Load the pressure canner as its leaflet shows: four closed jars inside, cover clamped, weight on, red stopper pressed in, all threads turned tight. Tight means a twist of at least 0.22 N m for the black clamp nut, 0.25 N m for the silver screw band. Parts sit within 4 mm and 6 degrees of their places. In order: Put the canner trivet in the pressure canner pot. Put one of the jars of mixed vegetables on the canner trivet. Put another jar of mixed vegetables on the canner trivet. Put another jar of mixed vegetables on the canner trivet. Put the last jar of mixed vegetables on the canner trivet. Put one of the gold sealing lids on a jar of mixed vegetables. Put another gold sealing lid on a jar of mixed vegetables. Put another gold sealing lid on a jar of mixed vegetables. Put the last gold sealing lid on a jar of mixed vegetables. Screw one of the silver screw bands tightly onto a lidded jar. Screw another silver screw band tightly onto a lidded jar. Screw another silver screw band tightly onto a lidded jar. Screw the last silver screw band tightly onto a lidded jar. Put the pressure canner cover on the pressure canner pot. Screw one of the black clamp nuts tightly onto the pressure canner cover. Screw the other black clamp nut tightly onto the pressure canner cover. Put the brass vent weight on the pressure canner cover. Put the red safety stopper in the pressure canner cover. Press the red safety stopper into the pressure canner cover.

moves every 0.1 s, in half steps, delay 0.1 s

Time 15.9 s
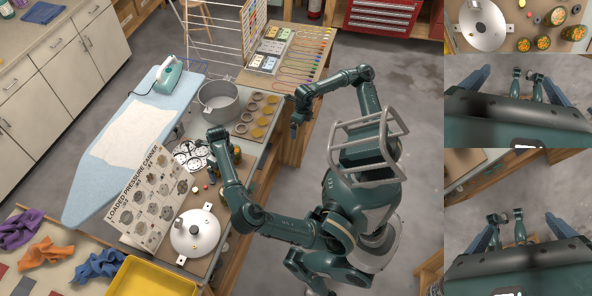C553 R554789484500600499560501580110e622747517 L469771424499600500560500580110e491730354

hold
R500494500 L500494500
R500482500e500482500 L500482500e500482500
R500466500e500464500 L500466500e500464500
R500454500e500456500 L500454500e500456500
R500448500e498454499 L500448500e502456501
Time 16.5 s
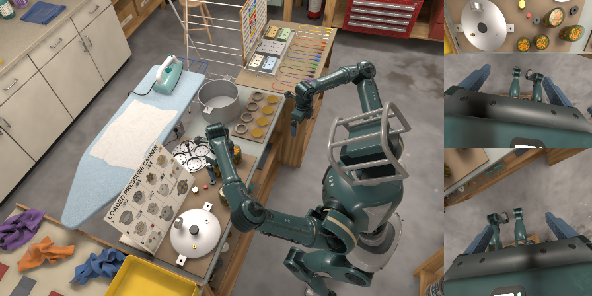C553 R554783484500600499560501580110e622743517 L469765424499600500560500580110e492726354

R500452500e498456499 L500452500e502456501
R500460500e500460500 L500460500e500458500
R500460500e500460500 L500460500e500460500
R500464500e500460500 L500464500e498462499
R500476500e502466501 L500476500e497466498
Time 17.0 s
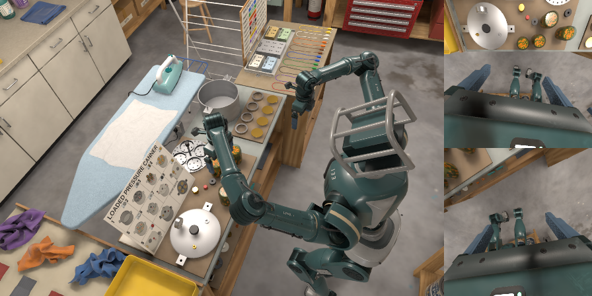C553 R554771484500600499560501580110e622731517 L469753424499600500560500580110e492715354

hold
R500500500
hold
hold
hold
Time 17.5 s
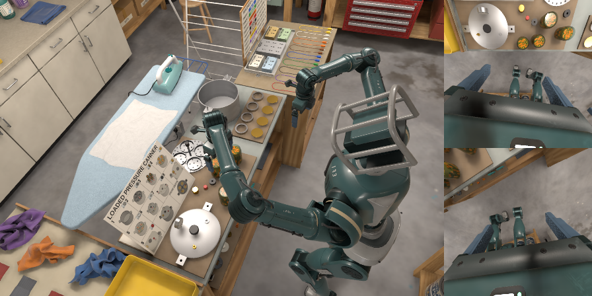C553 R554769484500600499560501580110e622727517 L469751424499600500560500580110e491711354

B500499501
B502496507
B504492517
B507487528
B510483537
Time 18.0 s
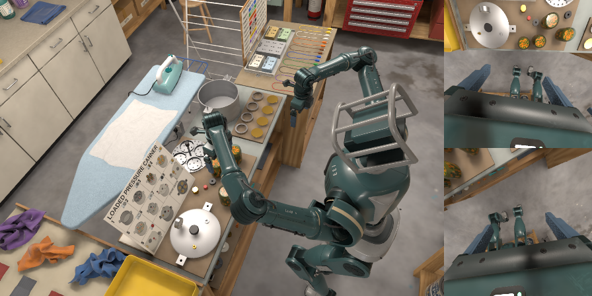C553 R552769485500600499557501582110e619727519 L469751422499600500557500582110e493710353

B512478545
B514475553
B516471560
B518469566
B519467570
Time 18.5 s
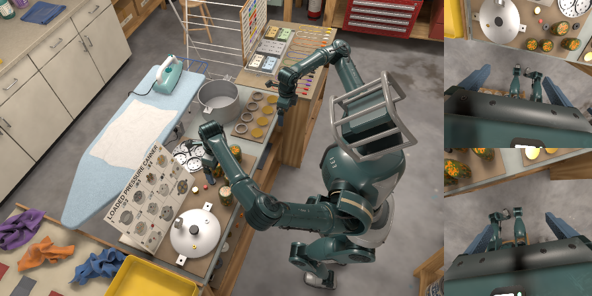C553 R536769489500600499540500592110e597727534 L466751411499600500540500592110e503710348

B520466574
B520465576
B520465576
B520465575
B520466573
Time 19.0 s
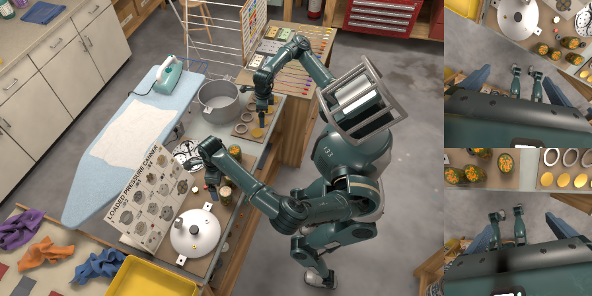C553 R512769489500600499513501599110e558727549 L467751395499600500513500599110e519710344

B519467569
B518470564
B516473558
B513476551
B511479544
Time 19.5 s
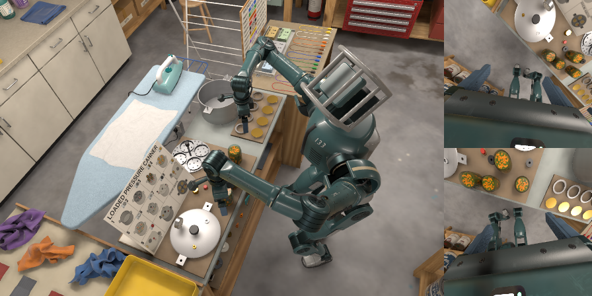C553 R491769483501600500488501599110e520727553 L471751381499600500488500599110e535710345

B509483535
B506488525
B503493515
hold
hold
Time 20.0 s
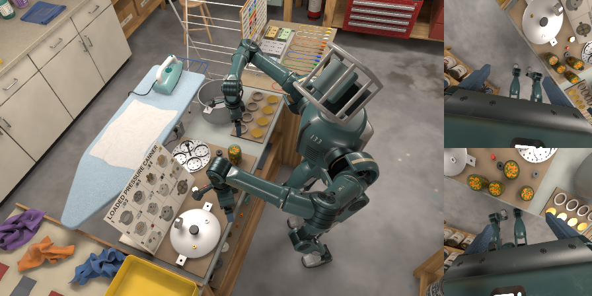C553 R484769480500600500478501598110e503727552 L474751376499600499478500597110e542710347

hold
hold
hold
R497500501
R485502498498504499500
R465508495496510500500
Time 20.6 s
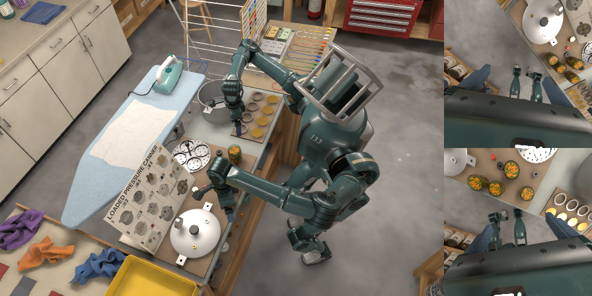C553 R483769480500600499479501598110e503727552 L474751376499600499478500598110e542710347

R441516492494516499500
R422524494493520500500e480526487
R406534500493526500500e476534485
R393546509494530499500e476538482
R386560521496532500500e475540480
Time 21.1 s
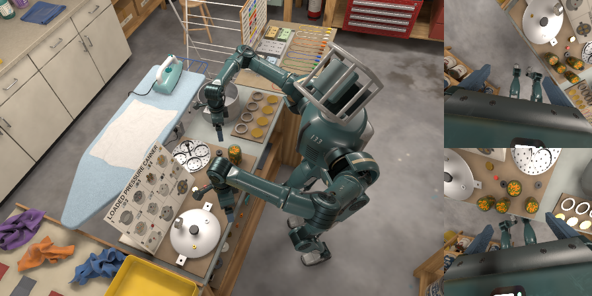C553 R463775478501600493498507600110e498732549 L474751376499600499478500598110e542710347

R387572533500534500500e477546481
R394580545502534501500e478548482
R407582555506532501500e483548485
R425580559509530501500e489546488
R443572557509526501500
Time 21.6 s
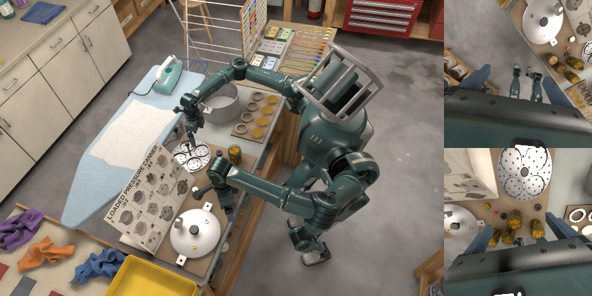C553 R436796490500600495528505596110e492745543 L474751376499600499478500598110e542710347

R459560547507520500500
R474540534506512501500
R488522519
R496506507502502501500
hold
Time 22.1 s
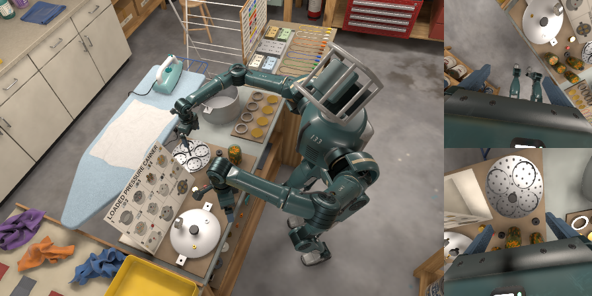C553 R428808499500600500540500592110e490751541 L474751376499600499478500598110e542710347

hold
hold
R482500506500500500460 L515500488
R467504512500500500460 L531500472
R458516514500500500460 L549500455
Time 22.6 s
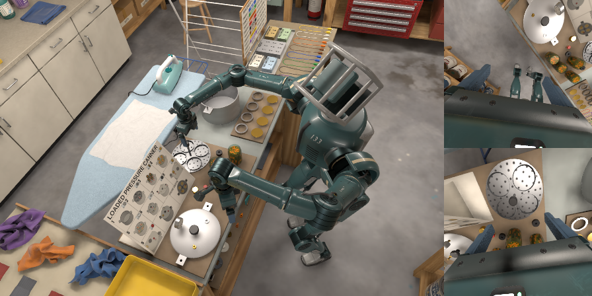C553 R425808500500600500541500591102e490751540 L476751374499600499478501598110e543711346

R458528514500500500460 L560500445
R473530509500500500460 L559500447
R489526503502500501466 L552500455501500498500
R497514501 L540500466e538508477
L525500478
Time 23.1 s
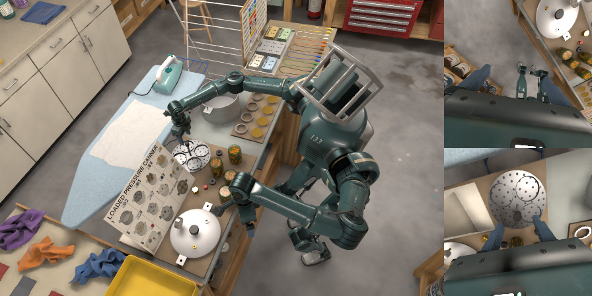C553 R418814502500600501541499591057e487754533 L491751361500600500478500597110e557715334

R500500500 L511500490
hold
hold
L500500500
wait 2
R501516498
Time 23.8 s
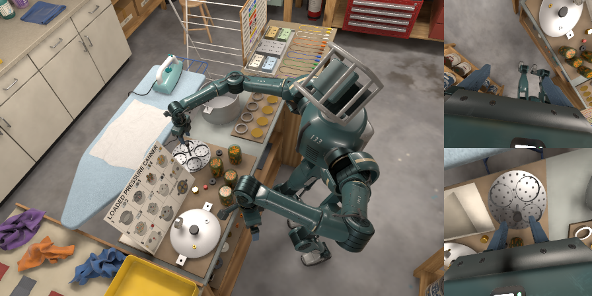C553 R418815502500600501541499591045e487755533 L493751359500600500478500598110e560715332

R502534497
R502548497
R501550498
R500542500
R500530500
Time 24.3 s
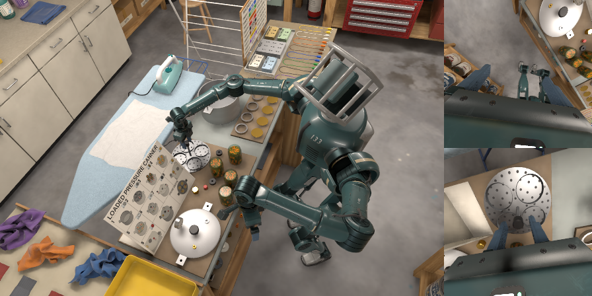C553 R418825502500600501541499591045e487759532 L493751359500600500478500598110e560715332

R500516500
hold
hold
R500498500499500502468
hold
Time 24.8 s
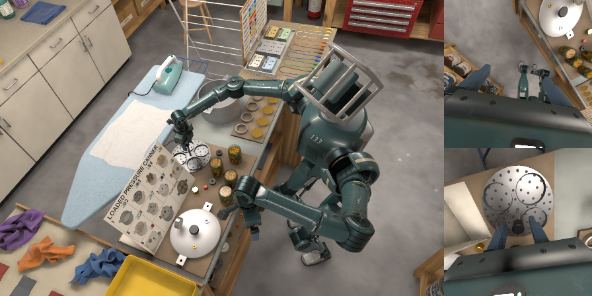C553 R418828502500600501541499591045e486761531 L493751359500600500478500598110e560715332

hold
hold
hold
hold
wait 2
R500476500
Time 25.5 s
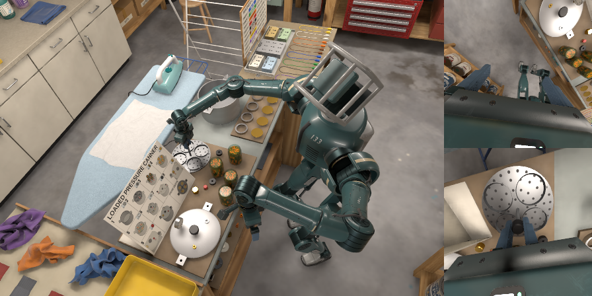C553 R418828502499600500541500591022e487761532 L493751359500600500478500598110e560715332

R500450500
R500420500
R500400500
R502392504
R505396510
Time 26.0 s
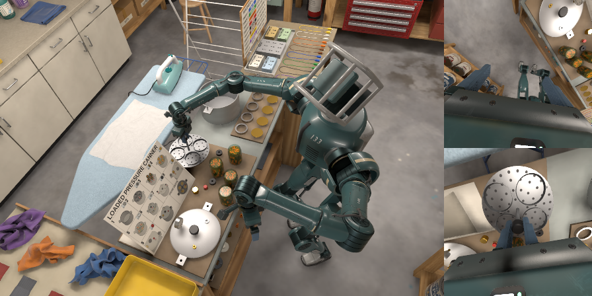C553 R418812502500600500541500591022e487754534 L493751359500600500478500598110e560715332

R514408530
R525420551
R536440572
R540460584
R544474589499500497500
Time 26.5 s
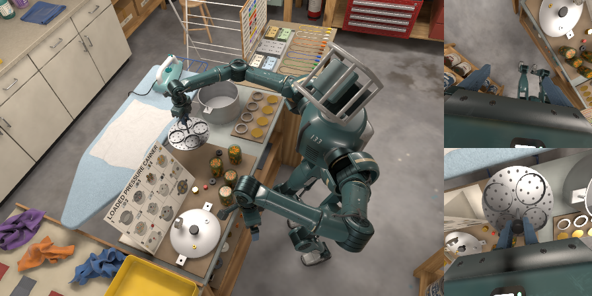C553 R423789512499600500540500591022e492744543 L493751359500600500478500598110e560715332

R546480590
R546482590
R544482591
R544482591
R546482590
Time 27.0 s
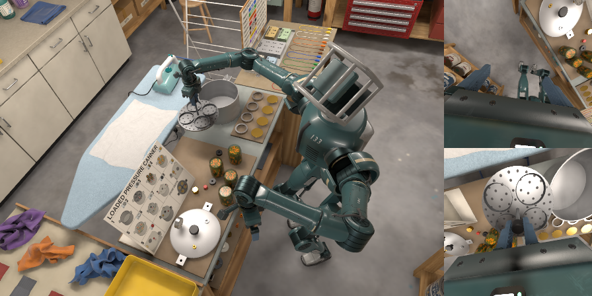C553 R435784537500600500540500592022e505745561 L493751359500600500478500598110e560715332

R544482589
R544482589
R544482591500500500500
R544482591
R544482591
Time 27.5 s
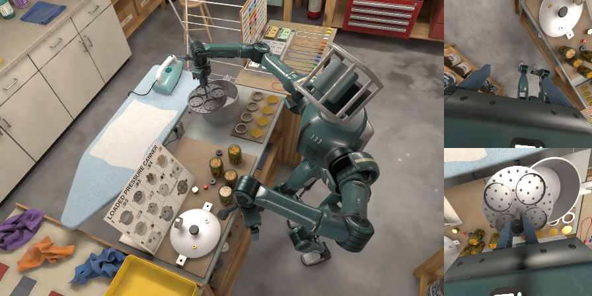C553 R446780560500600500540500592022e519746572 L493751359500600500478500598110e560715332

R544486589
R538508575
R531530560
R517538537
R506532513
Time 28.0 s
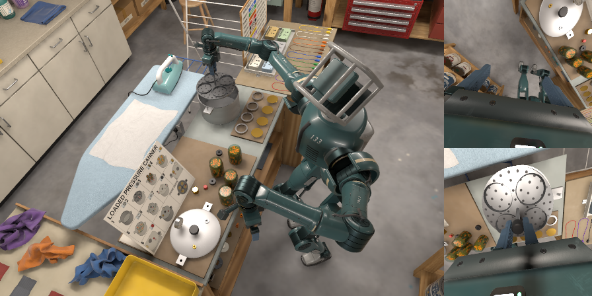C553 R458781584500600499540501592022e530749578 L493751359500600500478500598110e560715332

R502518501
hold
hold
hold
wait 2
R498520499
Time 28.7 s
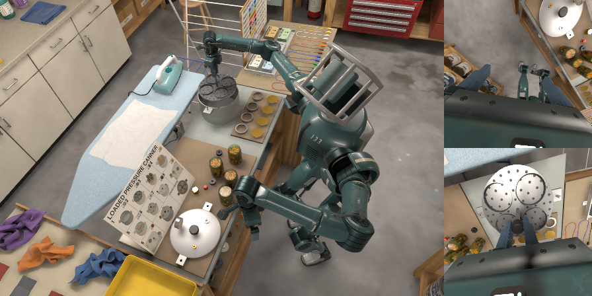C553 R459785586500600500540500592022e531751579 L493751359500600500478500598110e560715332

R498542499
R500562500
R501572498
R501576498
R500576500498500499500
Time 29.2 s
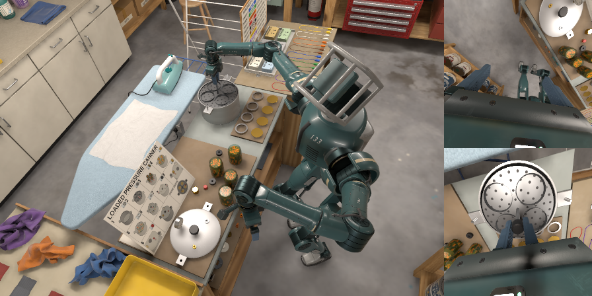C553 R458800586500600500540500592022e533752580 L493751359500600500478500598110e560715332

R502576501
R501574498
R501572498
R500568500
R502552501
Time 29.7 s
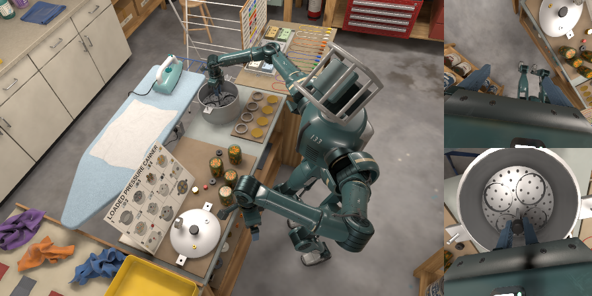C553 R458822586500600499540501591022e533755580 L493751359500600500478500598110e560715332

R501534498
R501518498
R500508500500500500523
hold
R502502501
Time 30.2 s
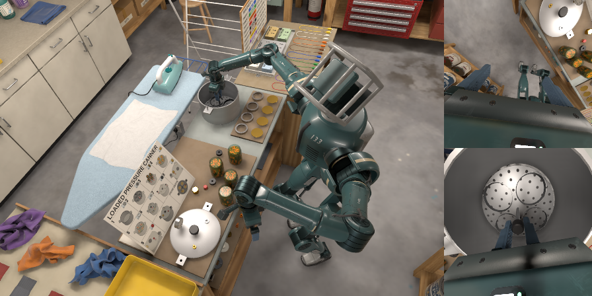C553 R458829586500600499540501591029e532756579 L493751359500600500478500598110e560715332

hold
R500500500
hold
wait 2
R500476500
R501448498
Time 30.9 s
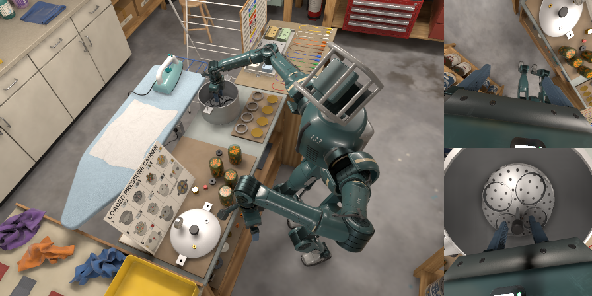C553 R458829586500600499540501591045e531756579 L493751359500600500478500598110e560715332

R501424494
R503414483500500500539
R509434451
R516464421
R519488406
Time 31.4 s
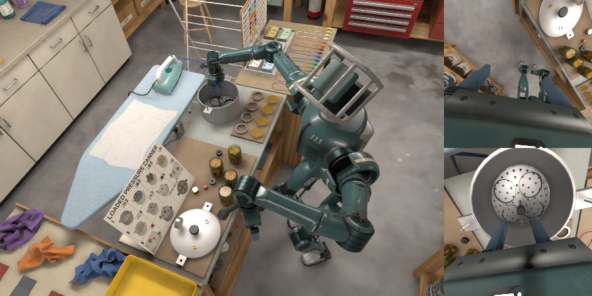C553 R459811581500600499540501592053e535754580 L493751359500600500478500598110e560715332

R520498399
R521504398
R521504398
R520504399
R520502399
